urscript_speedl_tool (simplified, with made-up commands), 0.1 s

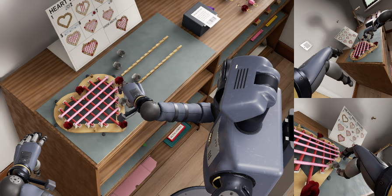R -2 1542 1032, -17 92 35, -42 -39 82, 39, tips 15 19 124, 24 74 126, 7 73 127, -10 41 66, -22 39 59. L -271 1373 684, 8 91 40, -8 40 -91, 96, tips 15 12 123, 21 -106 124, 4 -106 125, -13 -107 122, -28 -104 102. Camera 1621, 5 83 56, 100 -5 0

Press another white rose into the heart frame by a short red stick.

right: speedl(in_tool([-0.093, 0.184, 0.068, -0.11, 0.03, -0.19]), a=5)
right: rq_move(148)
right: set_thumb([0.000, 0.000, 0.000])
right: set_index([0.000, 0.000, 0.000])
right: set_middle([0.000, 0.000, 0.000])
right: set_ring([0.000, 0.000, 0.000])
right: set_little([0.000, 0.000, 0.000])
left: speedl(in_tool([0.000, 0.000, 0.000, 0.00, 0.00, 0.00]), a=5)
left: rq_move(0)
left: set_thumb([0.000, 0.000, 0.000])
left: set_index([0.000, 0.000, 0.000])
left: set_middle([0.000, 0.000, 0.000])
left: set_ring([0.000, 0.000, 0.000])
left: set_little([0.000, 0.000, 0.000])
